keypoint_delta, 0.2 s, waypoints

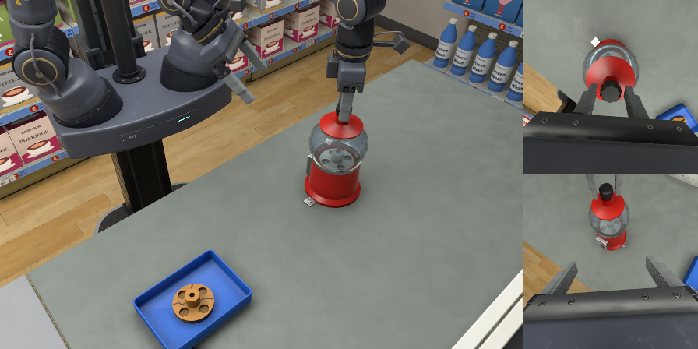R -16 516 811, 63 77 -13, -21 0 -98, 110. L 169 556 772, 0 100 0, -10 0 -100, 43. Base. Camera 1590, 0 70 72, 100 0 0

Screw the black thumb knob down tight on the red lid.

R500500500 L500500499515500524485500477 B500500500
